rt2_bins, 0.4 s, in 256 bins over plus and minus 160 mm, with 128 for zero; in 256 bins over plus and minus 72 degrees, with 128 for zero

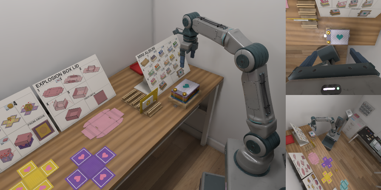R 439 -341 299, 1 -1 -100, -35 -94 0, 110. Base. Camera 363 725 924, 24 -74 -63, -96 -27 -5

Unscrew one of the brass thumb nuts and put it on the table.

0 128 128 99 128 128 128 0 128 128 128
